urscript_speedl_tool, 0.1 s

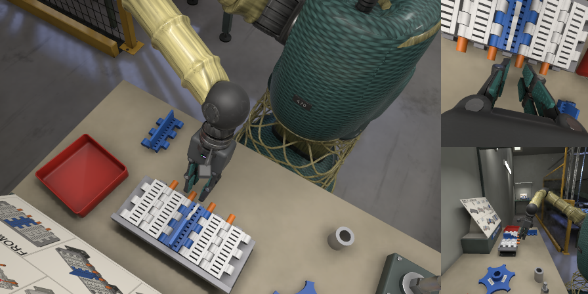R 11 696 288, -17 95 -28, -86 0 51, 27. Camera 762, 7 87 49, 100 -8 0

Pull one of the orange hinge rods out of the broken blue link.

speedl(in_tool([0.000, 0.002, 0.014, 0.00, 0.00, 0.00]), a=5)
rq_move(194)
